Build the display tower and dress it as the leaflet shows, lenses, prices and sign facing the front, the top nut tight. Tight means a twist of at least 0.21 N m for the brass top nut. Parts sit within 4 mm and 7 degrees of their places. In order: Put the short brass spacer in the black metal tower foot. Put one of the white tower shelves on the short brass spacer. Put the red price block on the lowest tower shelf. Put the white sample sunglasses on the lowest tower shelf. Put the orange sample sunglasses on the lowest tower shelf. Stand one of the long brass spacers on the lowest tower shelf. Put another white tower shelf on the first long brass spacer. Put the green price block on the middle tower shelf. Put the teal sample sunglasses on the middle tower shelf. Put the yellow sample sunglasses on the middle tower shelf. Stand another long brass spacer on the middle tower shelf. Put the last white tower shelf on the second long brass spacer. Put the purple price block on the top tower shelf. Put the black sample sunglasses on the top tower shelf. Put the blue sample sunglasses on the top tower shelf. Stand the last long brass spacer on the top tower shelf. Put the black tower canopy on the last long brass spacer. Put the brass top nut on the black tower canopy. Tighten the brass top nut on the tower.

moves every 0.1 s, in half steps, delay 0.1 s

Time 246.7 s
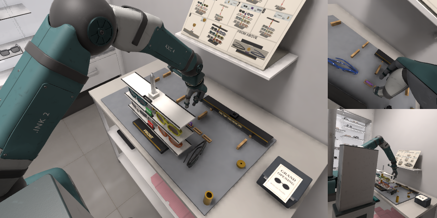C546 R521644394472595489577530556015t515525624i516568626m506544575e465530329

R512574498492490502500t500502501
R508548498t500501501m500500501
R503524497500498500500t500506499i500493498m499500500
R501510497t500501500i499500500m500500501
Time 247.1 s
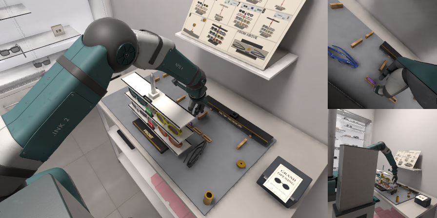C546 R524658394471594482574534558009t515529624i516563626m506544574e471543335

hold
hold
hold
R498512501499494498500
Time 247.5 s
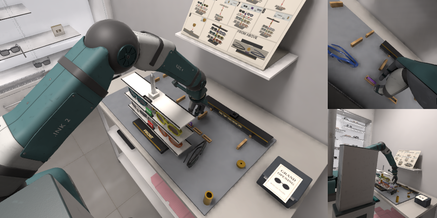C546 R524659394471594482573534559008t515530624i515563626m507544575e472544335

R499526503497490499500
R499536503
R498536501
R500530500
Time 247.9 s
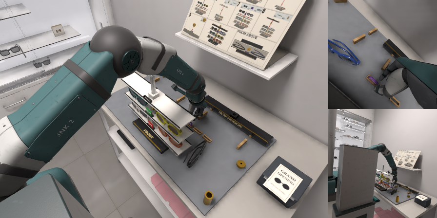C546 R524664394472594479571534561008t515530624i515563626m507544575e472547336

R500522500
hold
R500504500
hold
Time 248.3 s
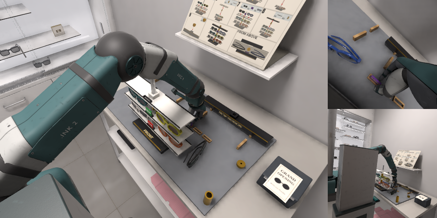C546 R524668394472594480571534561008t515530624i515563626m507544575e473550337

Rt500505500i501494500
hold
Rt500505500i501494500
Rt500505500i501494500
Rt500504500i501494500
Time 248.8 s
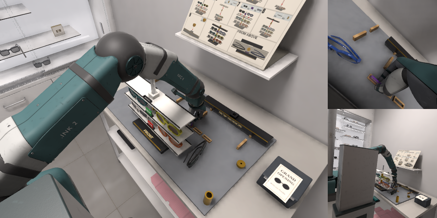C546 R524669394472594480571534561001t515534624i516558626m507544575e473550337

Rt500505500i501494499
Rt500502499i500496498
Rt501506497i501493497m500500497
Rt501507497i501492497
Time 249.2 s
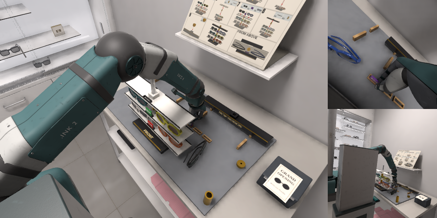C546 R524668394472594480571534561000t515537625i516555626m507544575e473550337

Rm500500497
Rm500500497
Rm500500497
Rm500500497
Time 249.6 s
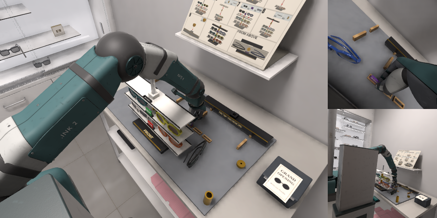C546 R524669394472594480571534561000t515537624i516554626m507544571e473550337

R499488498
R499470498m500500497
R495448497502500499500
R492430496504502499500
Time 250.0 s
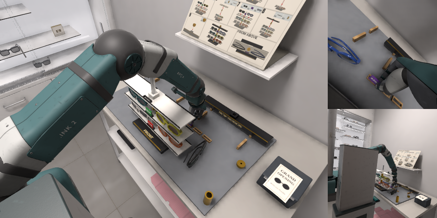C546 R524666394472594480571534561000t515537624i516553626m507544568e473548337

R487410494505504496500m500501498
R479396488507504496500
R472388484509506495500
R469386481509508495500
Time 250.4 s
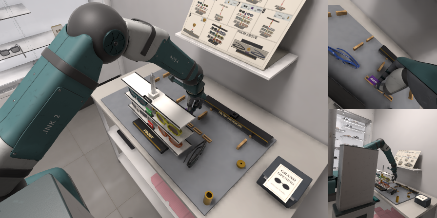C546 R521647392475596484573529561000t515538624i516553625m507545565e467534331

R465388478511508494500
R460392475511508494500
R452398467513508494500
R442408458513508494500
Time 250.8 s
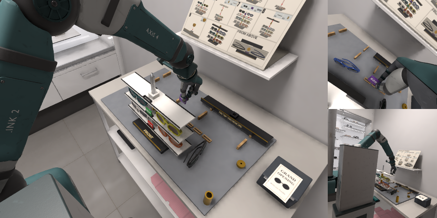C546 R514623388479598494578520559000t515538624i516553625m507545565e454516319

R427428450513506496500
R412456442513504496500
R406484455515502495500
R407504484516498497500
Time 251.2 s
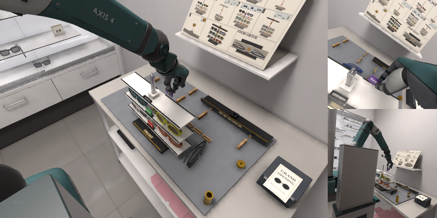C546 R499608378484598506582510557000t515538624i516553625m507545565e437503302

R421514509515496500500
R448514521511496501500
R471510520
R485506513503498501500
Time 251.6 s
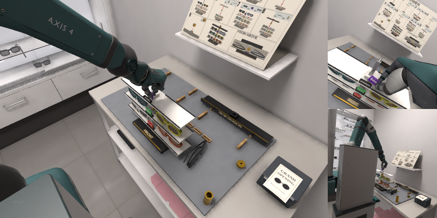C546 R483609378486598516581502559000t515538624i516553625m507545565e429500296

R492502509
hold
R498500501
hold
